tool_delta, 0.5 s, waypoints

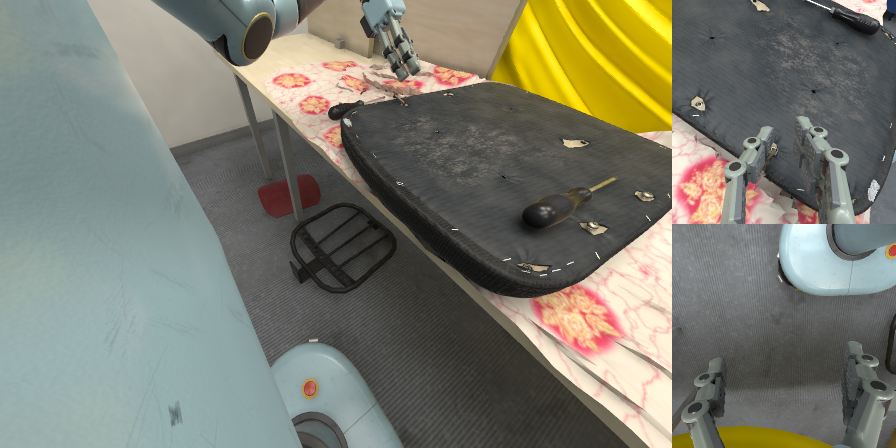R 251 359 -199, 0 100 0, -55 0 83, 104. L 155 163 534, 51 68 -52, -61 -14 -78, 22. Camera 1042, 0 78 62, 100 0 0

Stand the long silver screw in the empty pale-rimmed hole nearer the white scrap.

R500500500500500500500 L502499500543453468500
